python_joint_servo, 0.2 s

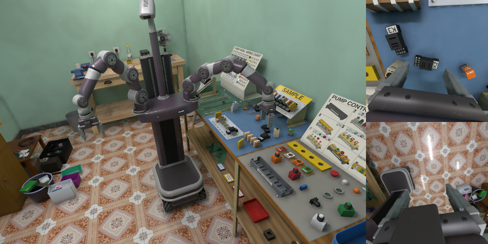R joints 60 10 20 104 0 45 -60, 241 -496 141, 0 0 -100, 0 -100 0, 94. L joints 40 50 8 66 0 54 37, 461 530 63, 2 3 -100, -97 23 -1, 86. Torso joints 635. Base. Camera 1386 -256 776, -83 22 -51, 31 94 -10
right.servo_j([1.043, 0.183, 0.355, 1.814, 0.000, 0.790, -1.043])
right.gripper.move(0.094)
left.servo_j([0.703, 0.876, 0.140, 1.157, -0.008, 0.936, 0.641])
left.gripper.move(0.086)
torso.move(0.635)
base.move(0.000, 0.000, 0.000)

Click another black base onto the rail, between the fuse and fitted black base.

right.servo_j([1.042, 0.183, 0.355, 1.815, 0.000, 0.790, -1.042])
left.servo_j([0.701, 0.882, 0.148, 1.158, -0.013, 0.915, 0.643])
